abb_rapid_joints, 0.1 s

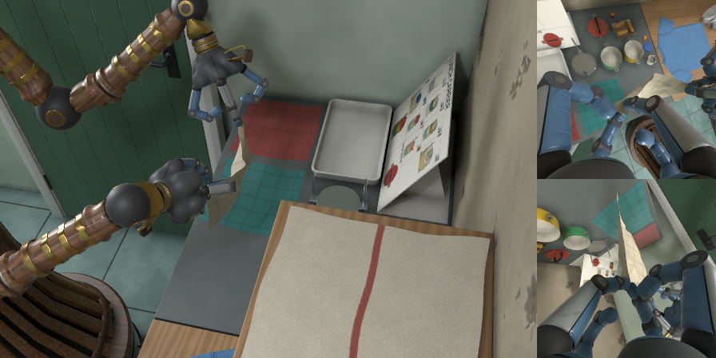R joints 31 18 -48 104 51 -77 -64, 690 40 1143, 29 73 -61, -12 67 74, 0, tips 0 -4 175, 34 0 132, 1 10 177, -34 0 132. L joints -16 24 31 106 16 -111 105, 733 217 1175, 35 -38 -85, 27 -83 48, 0, tips 0 6 176, 34 0 132, -2 -10 177, -34 0 132. Torso joints 621. Base. Camera 999 -806 2155, -13 65 -75, 99 13 -6
T_ROB_R: MoveAbsJ [31.2,17.5,-47.5,103.8,50.6,-76.8,-64.2], vmax, fine, tool0;
T_ROB_R: g_MoveTo 0.0;
T_ROB_R: Set_thumb [0.0,-4.5,175.3];
T_ROB_R: Set_index [33.9,0.2,131.9];
T_ROB_R: Set_middle [1.4,10.2,177.1];
T_ROB_R: Set_ring [-34.2,-0.1,132.5];
T_ROB_L: MoveAbsJ [-15.7,24.1,30.6,106.5,16.4,-110.7,105.0], vmax, fine, tool0;
T_ROB_L: g_MoveTo 0.0;
T_ROB_L: Set_thumb [0.0,5.8,176.2];
T_ROB_L: Set_index [34.3,-0.1,131.8];
T_ROB_L: Set_middle [-1.5,-10.0,177.0];
T_ROB_L: Set_ring [-34.2,0.0,131.8];
Set_torso [621.2];
Set_base [0.0,0.0,0.0];

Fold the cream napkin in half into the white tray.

T_ROB_R: MoveAbsJ [30.9,19.8,-48.7,102.9,50.4,-78.4,-69.0], vmax, fine, tool0;
T_ROB_R: Set_thumb [0.0,1.5,172.0];
T_ROB_R: Set_index [34.0,0.2,131.8];
T_ROB_R: Set_middle [-0.2,-1.5,170.2];
T_ROB_R: Set_ring [-34.3,-0.2,132.4];
T_ROB_L: MoveAbsJ [-16.2,23.7,31.1,106.7,15.7,-110.2,107.8], vmax, fine, tool0;
T_ROB_L: g_MoveTo 0.6;
T_ROB_L: Set_thumb [0.0,-0.9,172.0];
T_ROB_L: Set_index [34.4,-0.1,131.8];
T_ROB_L: Set_middle [0.1,0.1,170.8];
T_ROB_L: Set_ring [-34.6,0.0,132.5];
